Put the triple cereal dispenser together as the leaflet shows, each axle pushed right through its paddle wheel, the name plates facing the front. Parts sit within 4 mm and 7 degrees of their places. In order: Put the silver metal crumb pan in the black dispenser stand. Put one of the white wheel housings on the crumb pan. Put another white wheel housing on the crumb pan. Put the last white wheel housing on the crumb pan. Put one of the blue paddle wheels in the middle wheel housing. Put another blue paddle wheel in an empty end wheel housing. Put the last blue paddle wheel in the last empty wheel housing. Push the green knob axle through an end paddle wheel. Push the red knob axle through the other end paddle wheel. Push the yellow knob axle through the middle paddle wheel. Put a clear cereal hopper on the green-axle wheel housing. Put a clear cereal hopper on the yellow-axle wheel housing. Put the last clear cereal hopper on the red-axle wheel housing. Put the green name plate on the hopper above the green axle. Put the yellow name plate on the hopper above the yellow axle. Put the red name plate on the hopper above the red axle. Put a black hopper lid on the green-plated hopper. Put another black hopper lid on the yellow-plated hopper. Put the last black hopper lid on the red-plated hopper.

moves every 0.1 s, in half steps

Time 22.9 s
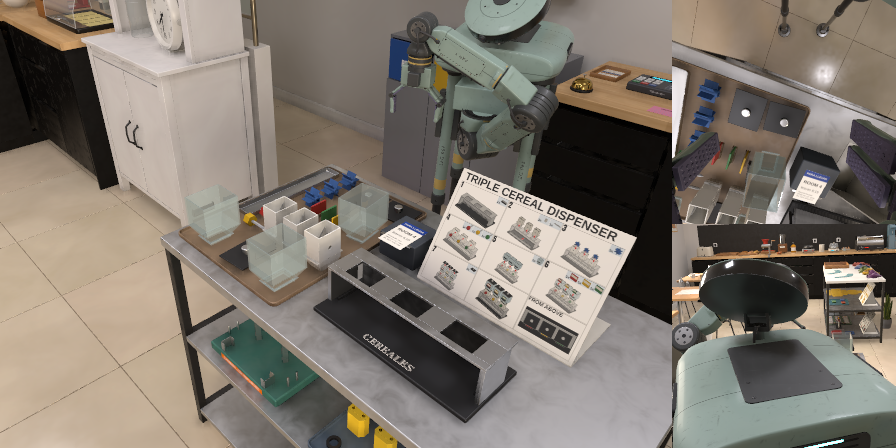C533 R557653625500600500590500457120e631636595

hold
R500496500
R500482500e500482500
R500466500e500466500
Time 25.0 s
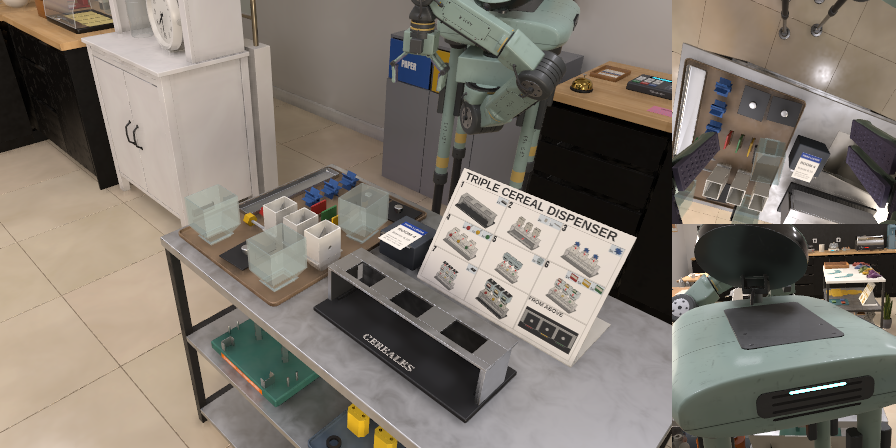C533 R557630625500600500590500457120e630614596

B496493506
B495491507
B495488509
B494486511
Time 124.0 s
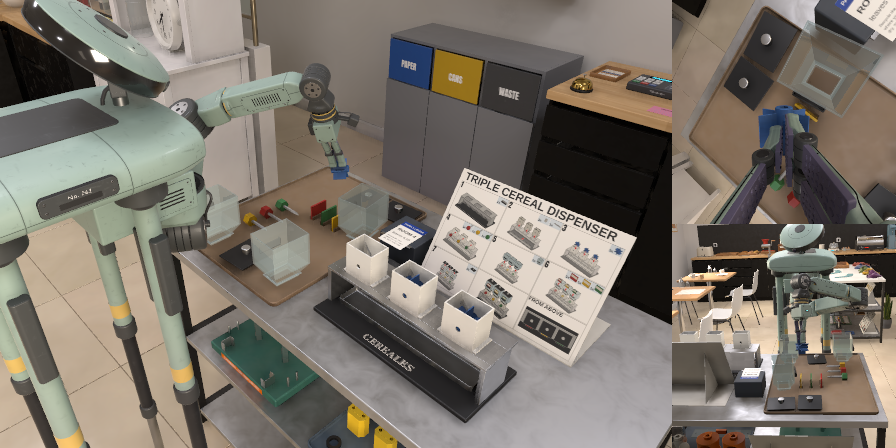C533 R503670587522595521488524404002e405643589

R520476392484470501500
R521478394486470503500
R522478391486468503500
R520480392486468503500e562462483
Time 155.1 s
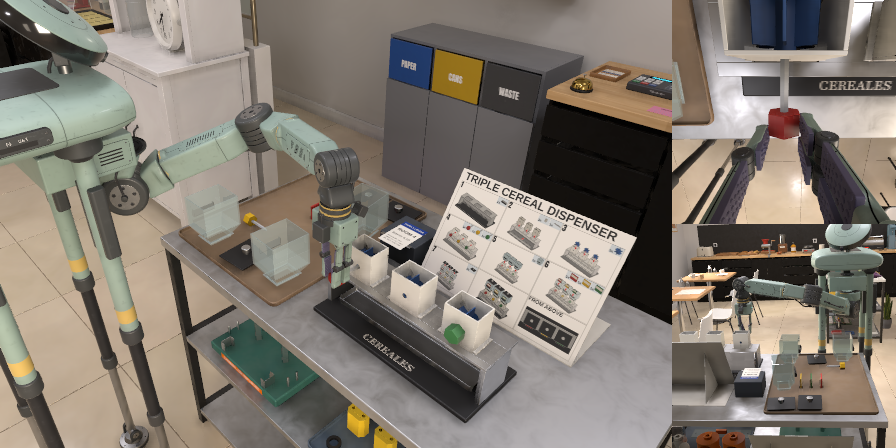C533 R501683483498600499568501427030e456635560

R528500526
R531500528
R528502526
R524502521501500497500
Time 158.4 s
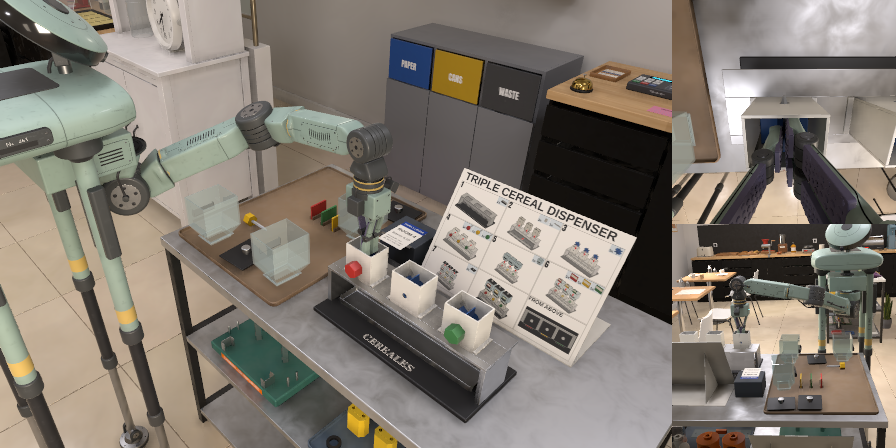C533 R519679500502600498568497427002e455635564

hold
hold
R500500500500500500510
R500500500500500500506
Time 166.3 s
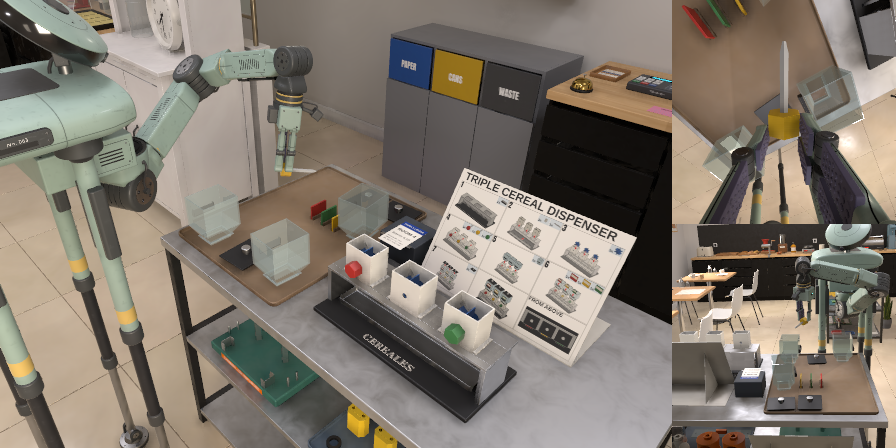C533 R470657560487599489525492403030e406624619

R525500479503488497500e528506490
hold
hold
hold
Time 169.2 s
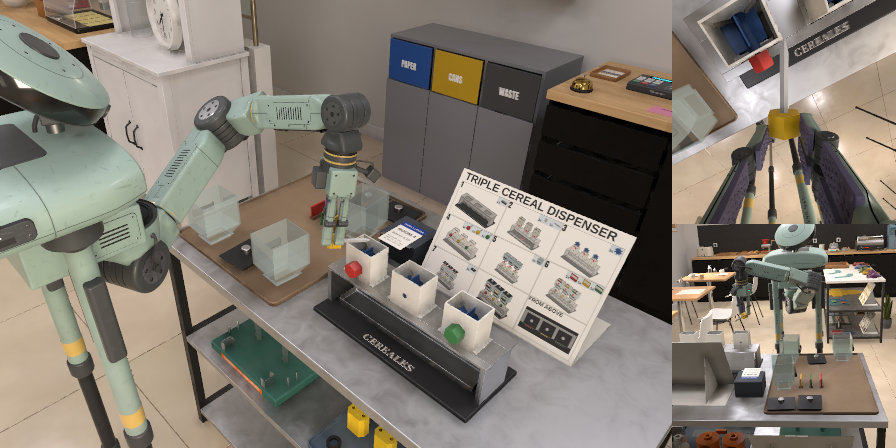C533 R500658481489599489528493404030e438624541

hold
hold
hold
hold
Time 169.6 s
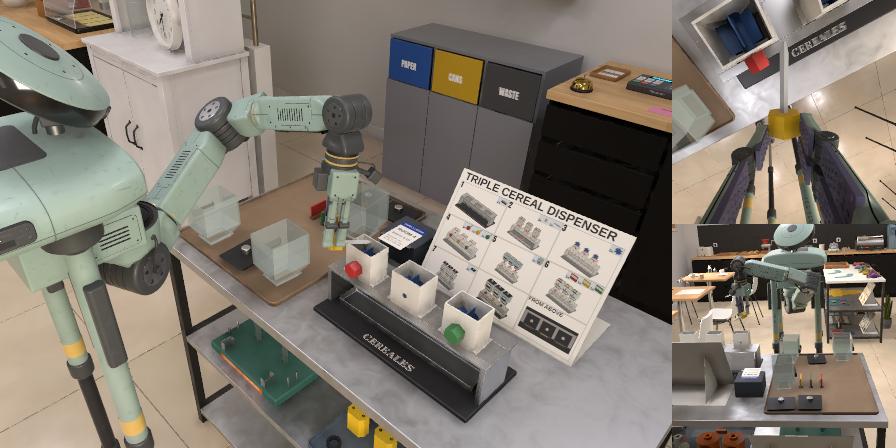C533 R500658481489599489528492404030e438624540

hold
hold
hold
R515502489502494499500
R533504474506486498500e533500480
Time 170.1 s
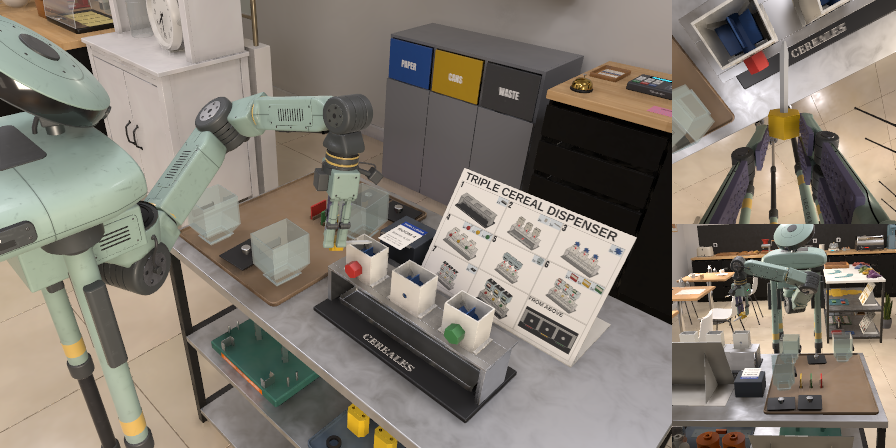C533 R501658480489599489530493405030e439624539

R550508462509478495500e554508471
R561514456509472495500e557504464
R567520454509470495500e564512459
R567522456510470492500e559510457
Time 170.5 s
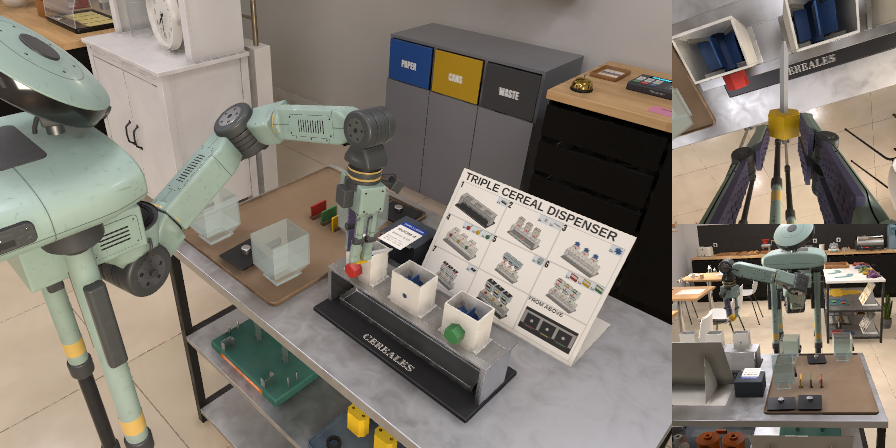C533 R514660471493600494547498412030e452626531

R571528461509468490500
R569528468508470491500
R560524478506474492500
R544518487504482494500
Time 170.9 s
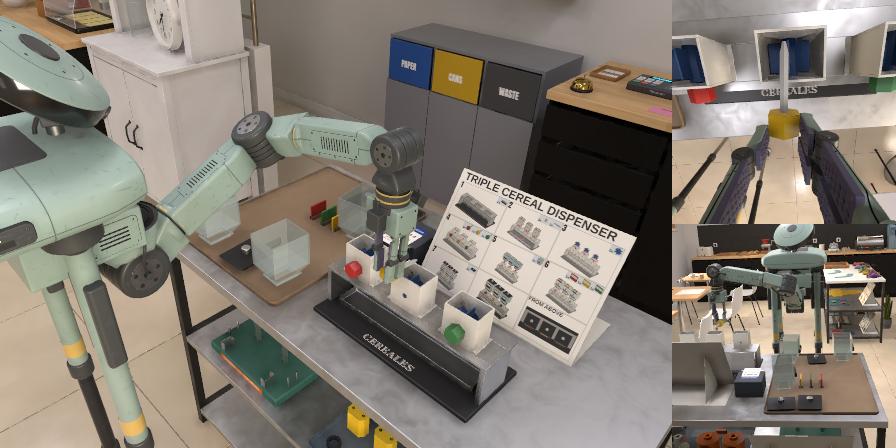C533 R528666464499600499565500424030e462626522

R526510495503490495500
hold
hold
R498500501500500500500
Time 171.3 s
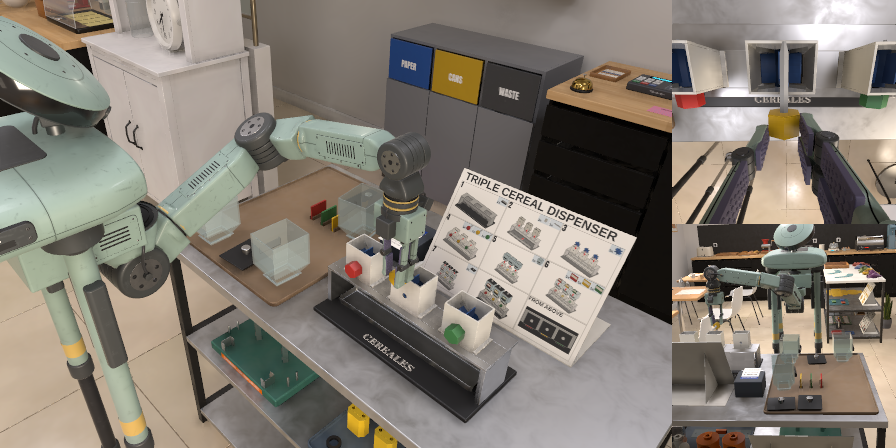C533 R531668463501600500568500427030e463626520

R497500497
R483502487e506514504
R468504473e508522510
R456508462e503514508
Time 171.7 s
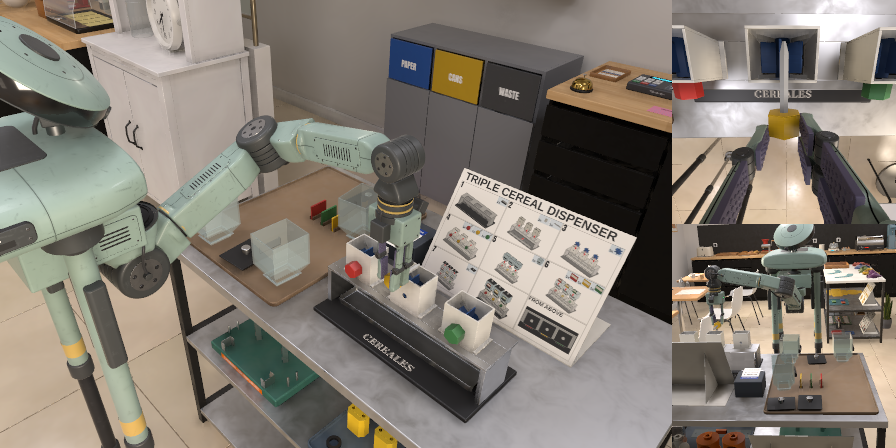C533 R527668460501600500568500427030e464628521

R450512458e497502505
R459528465500500500500
R473544477
R488556489
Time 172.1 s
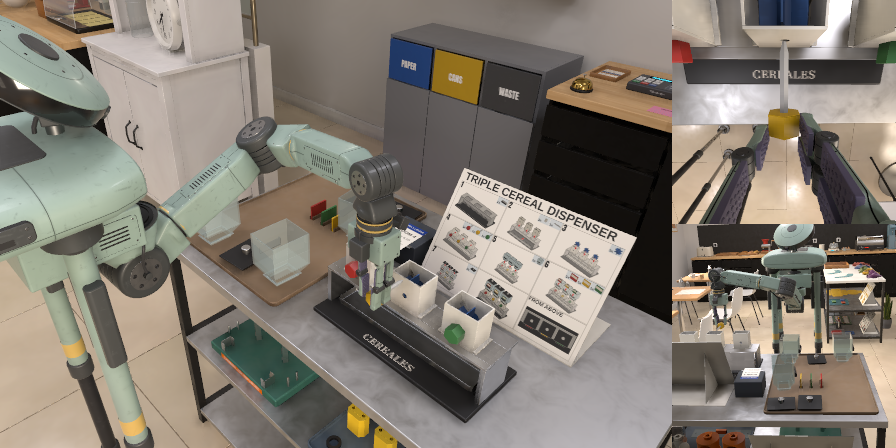C533 R519674453502600501568500427030e463629523

R497556497
R506542506
R515522514
R519508519
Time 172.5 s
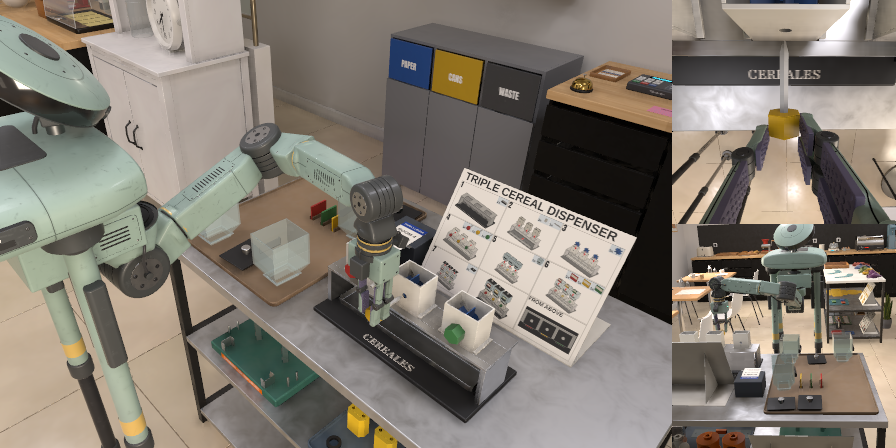C533 R520683454501600500568500427030e464633524

R519502519
R519500519
R522500520
R525500523
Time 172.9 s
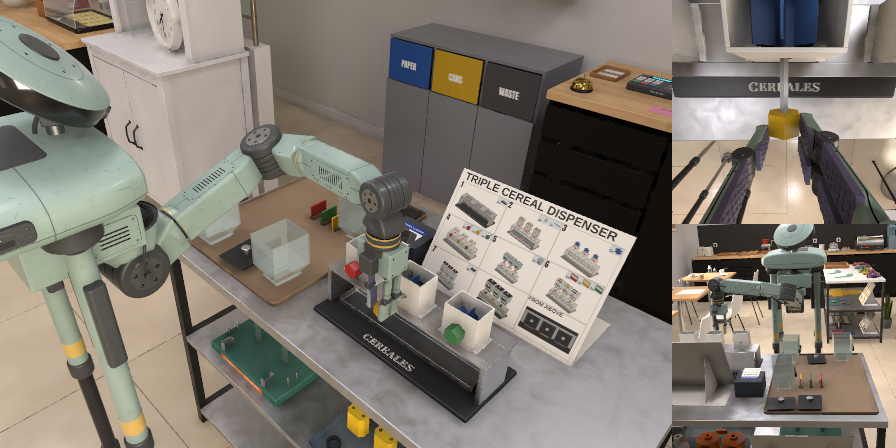C533 R524683458501600500568500427030e464634525

R527500525
R530500526
R528500526
R525502523503500497500
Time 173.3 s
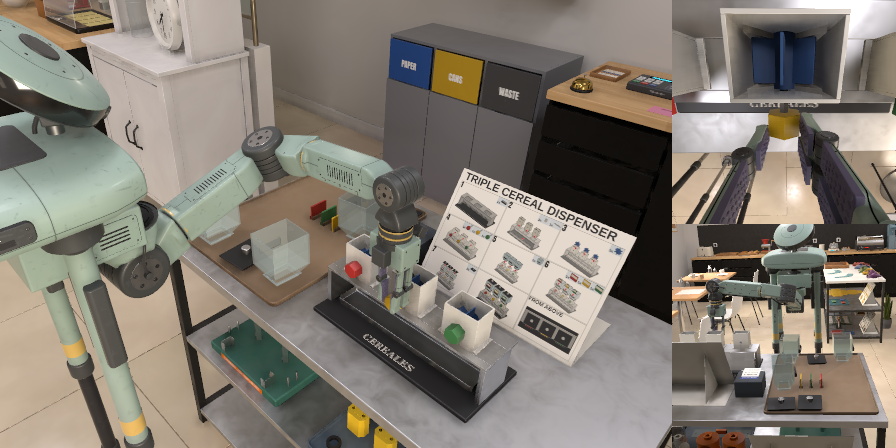C533 R530683464501600500568500427030e465635525

R518502517504500494500
R509502508
R503500503
hold
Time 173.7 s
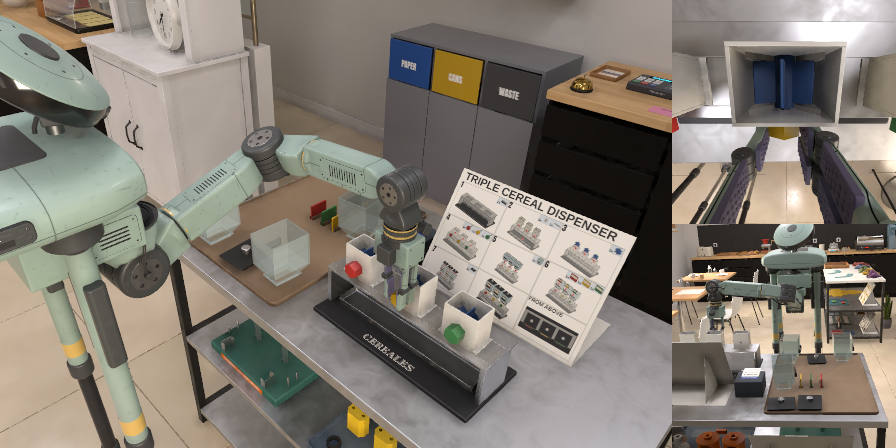C533 R533684466503600502568499427030e465635525

hold
R500500500500500500513
hold
hold
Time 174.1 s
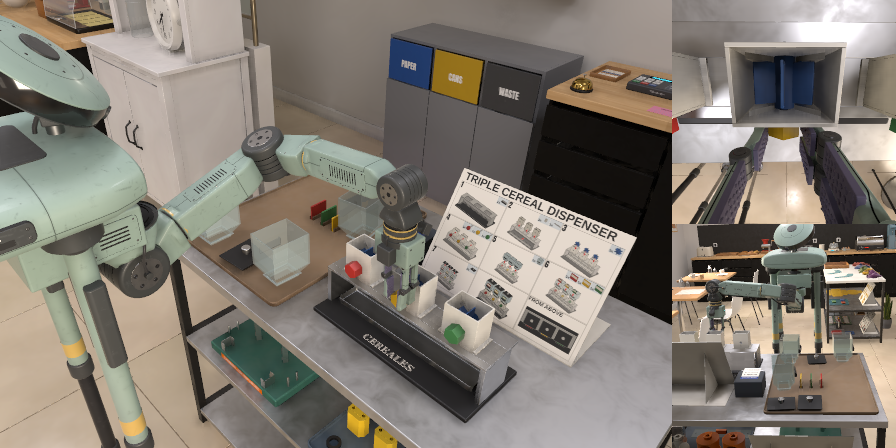C533 R533684466503600502568499427037e465635525

hold
hold
hold
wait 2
R494476494499500503500
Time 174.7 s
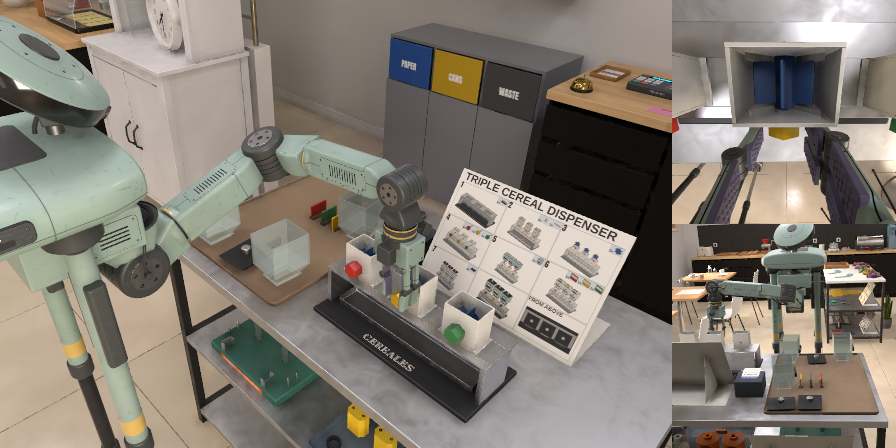C533 R533684466503600502568500427043e465635525

R489450491
R480440498498508501500
R472448512496516499500e480490515
R463456527495524497500e467500534
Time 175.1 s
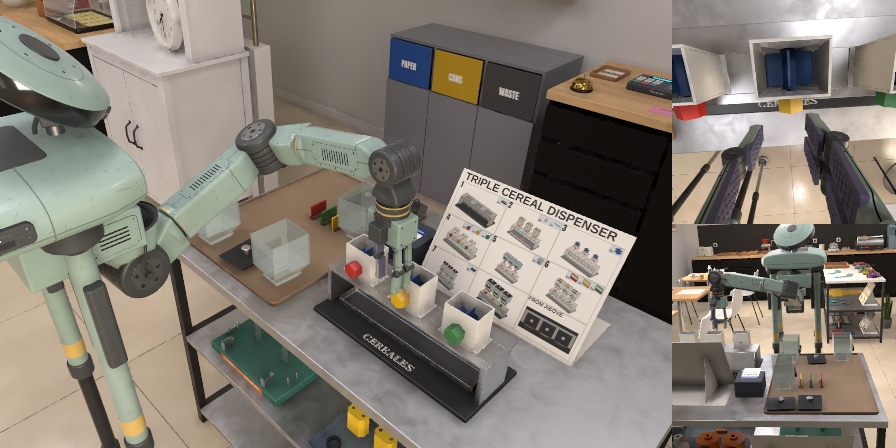C533 R528671467503600499562498422043e462631526

R455470541494532496540
R446482552496536495540
R443494555496536495540
R441500556496536495540
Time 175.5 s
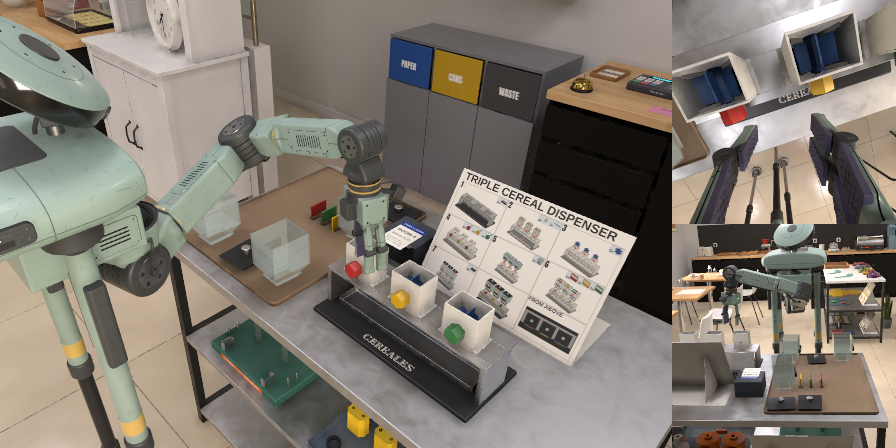C533 R516668478507600495539492408058e450634538

R441504558496538493540
R440504558497538492540
R440506558497536492540e423526547
R440506558497536492540e413518542
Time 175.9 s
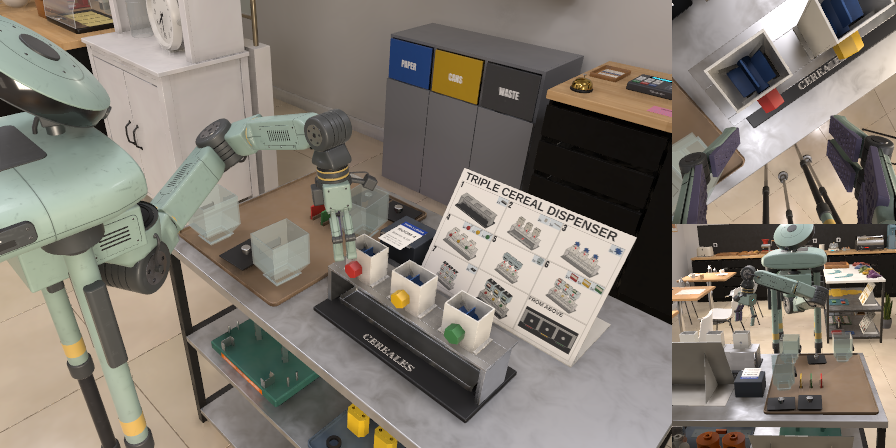C533 R503669490512599490511489401093e434641550

R441506556497536492500e408514535
R443508555499536492500e408516529
R441508556499536492500e403516525
R441508556499536492500e405520519
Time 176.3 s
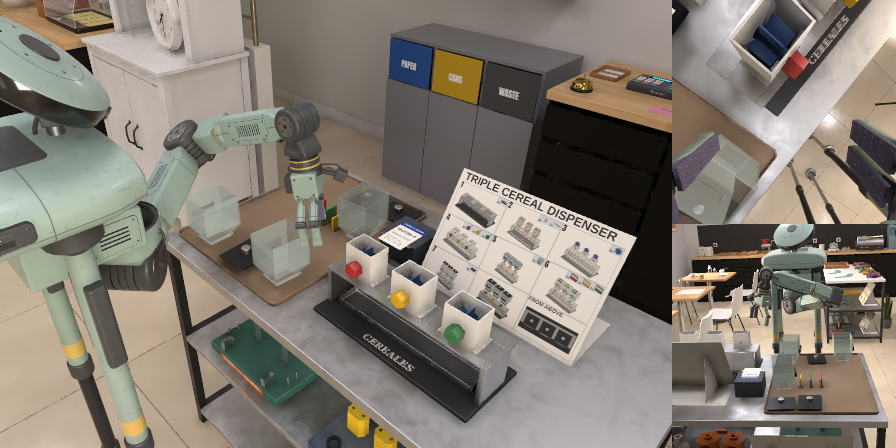C533 R490670503516598486483488402120e413645556

R441510556499536490500e412534515
R443512555501534489500e408530508
R443512555501534489500e410528501
R441512556501536489500e406528496
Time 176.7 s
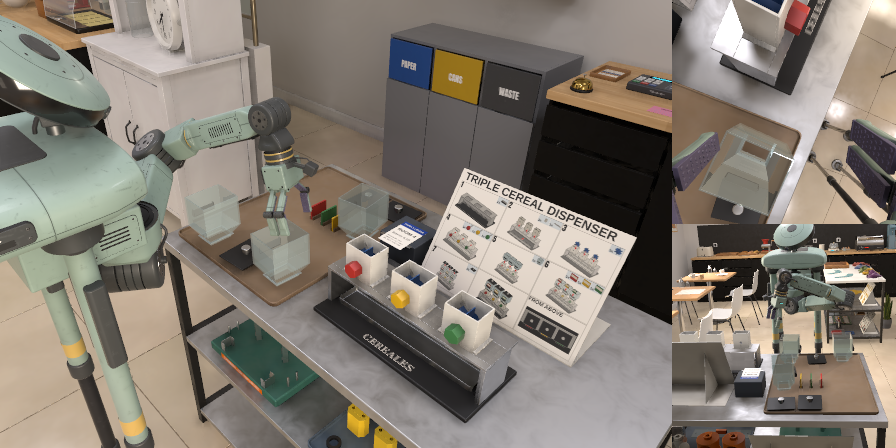C533 R477673515520596481457491410120e392652559

R445516555502534489500e418540494
R446524552502534489500e421548491
R452530546502534489500e425538485
R462530536503528490500e442534486
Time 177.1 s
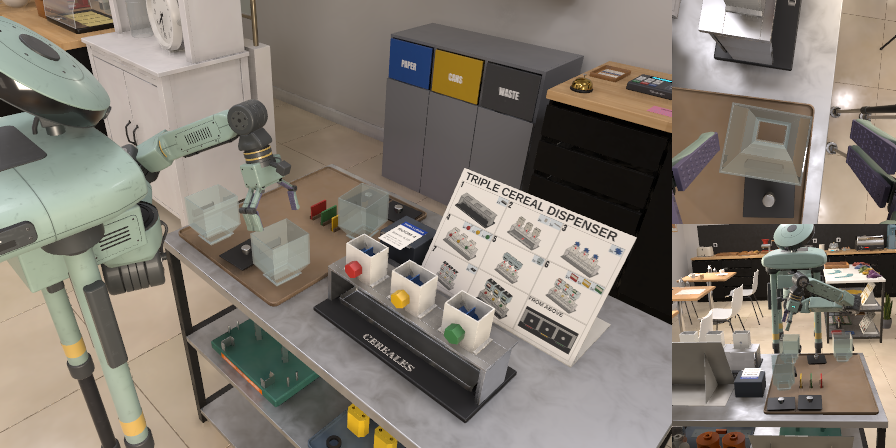C533 R466678525523595477435498424120e375661556

R471526527502520493500e463534489
R486514515501512496500
hold
R500500500
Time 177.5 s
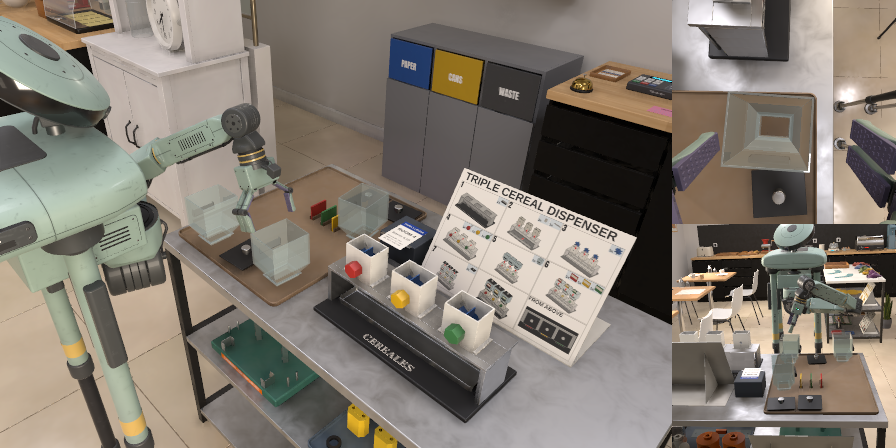C533 R463681528524594476429500429120e369666555

hold
R501500502
R503498509500504500500e502488499
R506496519502508499500e502482499
R508500525502508499500e502484499
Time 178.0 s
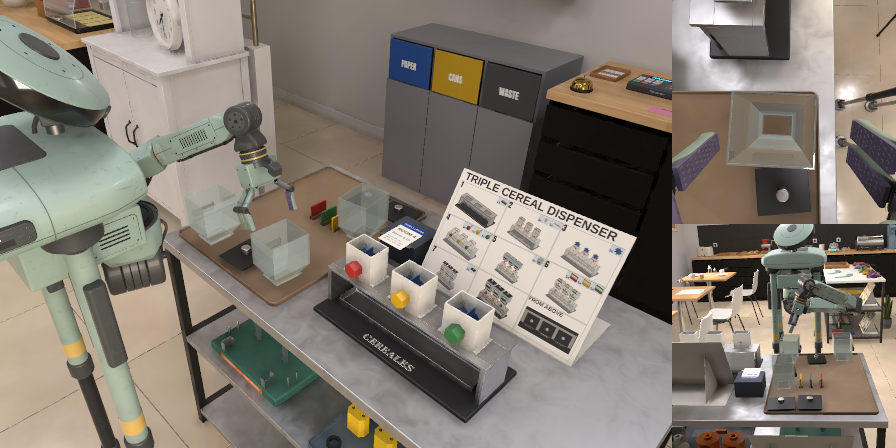C533 R464680530524594475427500431120e370664555

R508504523502508499500e497486499
R504502513
hold
hold
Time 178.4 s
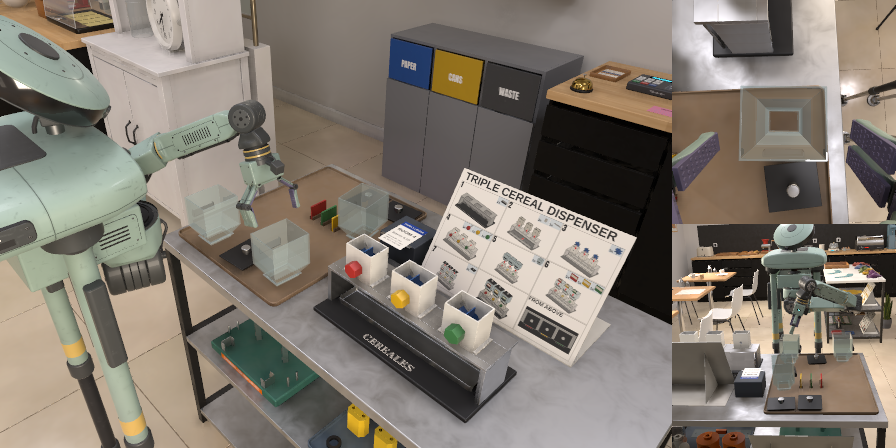C533 R465681533523594475425501434120e370662555

R505518496500500500500
R509538490
R513550487
R511552488498502501500
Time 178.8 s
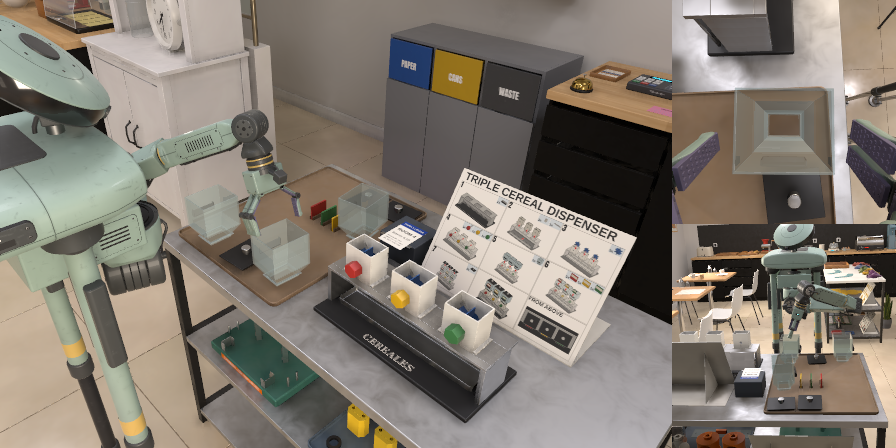C533 R467688532523594475425501434120e370666555

R511548488
R509540489500500500500
R506522492
R502506499
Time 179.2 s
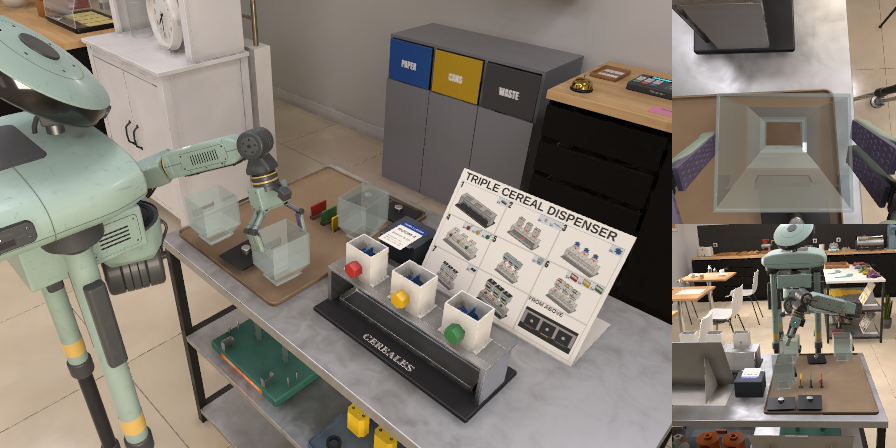C533 R469696529522594474424500434120e371670555

R500500500
R500500500500500500480
hold
hold
hold
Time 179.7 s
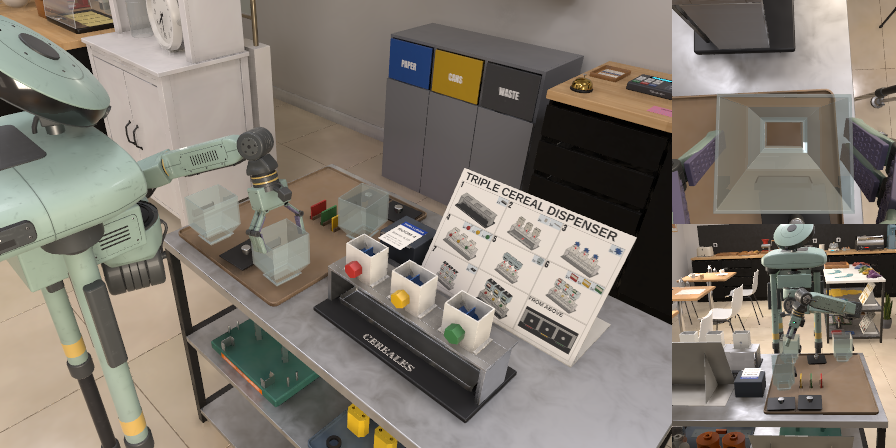C533 R469696529522594474424500434110e371670555

hold
hold
hold
hold
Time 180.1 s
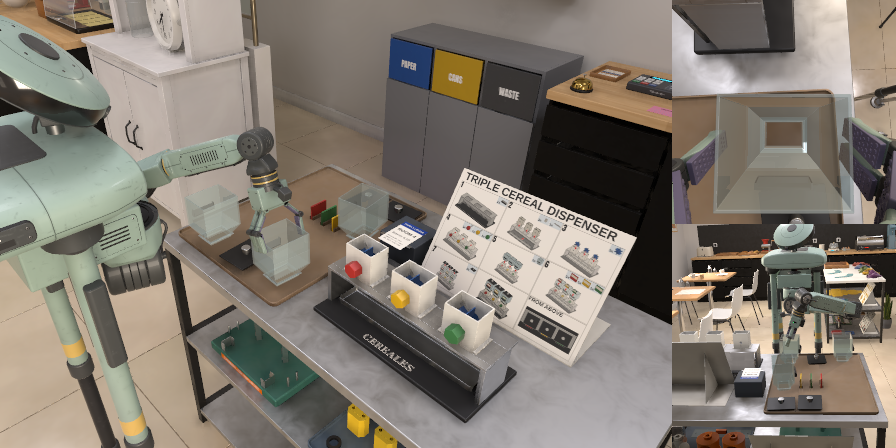C533 R469696529522594474424500434110e371670555

hold
hold
R498478494502496499500
R497454484506492498500
R497436465509484495500
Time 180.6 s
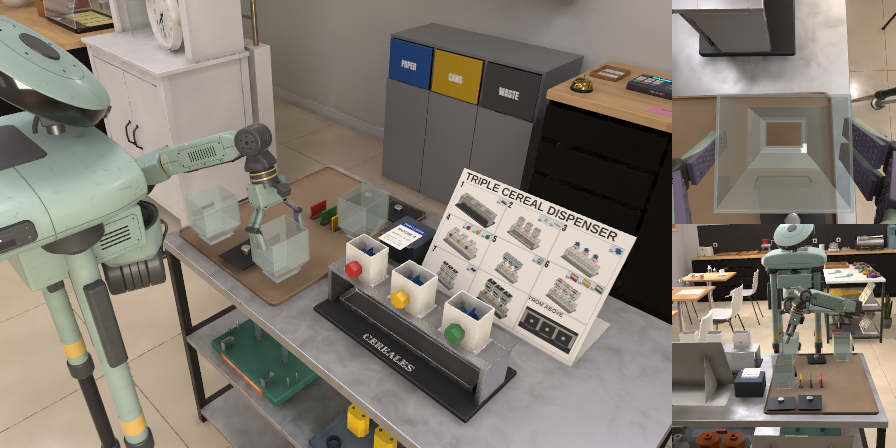C533 R468691528524594477426502432109e371667555

R497428448511474490500
R503426435510468486500
R512428428508468485500
R523432425503468484500
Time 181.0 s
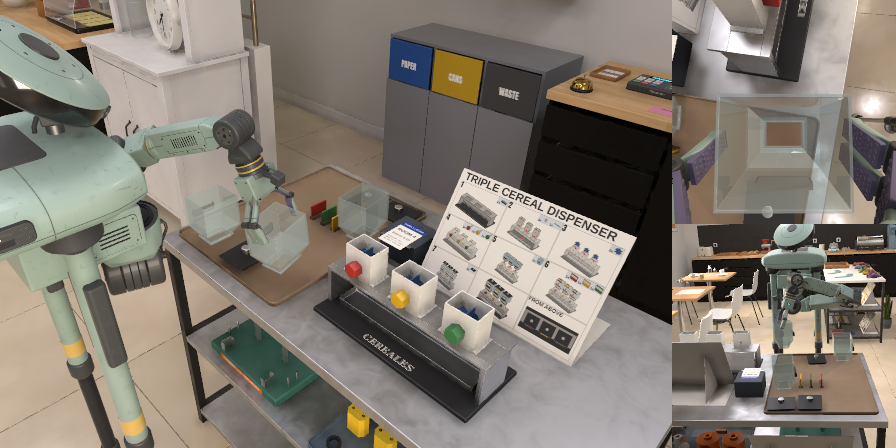C533 R469676515536593491444514418109e370651553

R531436424499470484500
R539440423494470483500
R548444423492468482500
R556450422488468483500e576440493
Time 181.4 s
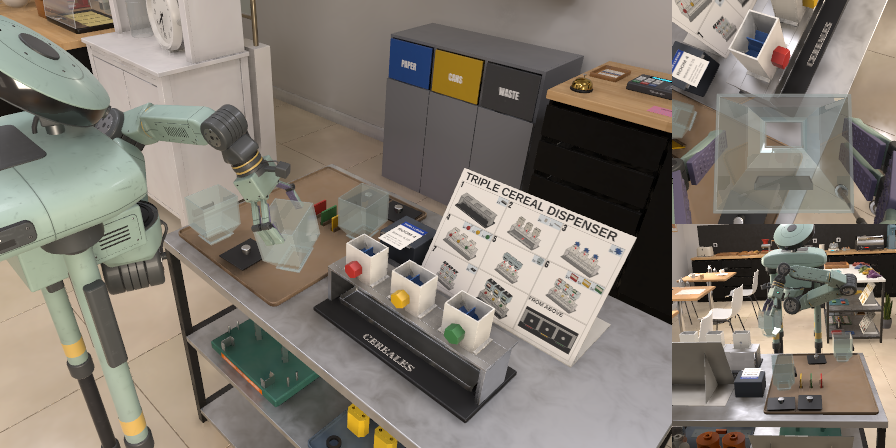C533 R477663498548588500467517407109e377632549

R560454423487470486500e612466506
R565458425483470489500e630476504
R568462426482470491500e639478493
R571466429484470495500e642482482
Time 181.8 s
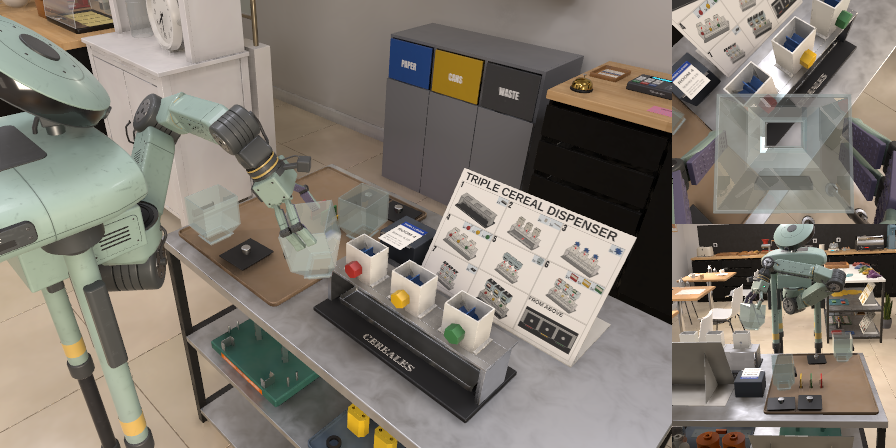C533 R491654482555584502491508401109e404626550

R576470432484470497500e646486470
R579474433485468501500e648492456
R582476436486468503500e642502446
R585478439487468504500e636508435
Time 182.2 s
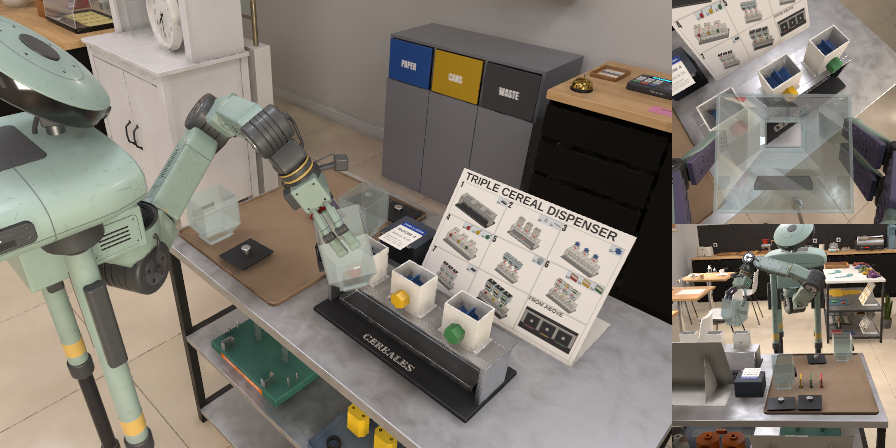C533 R509648467553585505515497401109e436623540

R587482445489468506500e620506425
R592484448491468510500e606500415
R594488453493468511500e585486408
R597490461496466512500e568480403
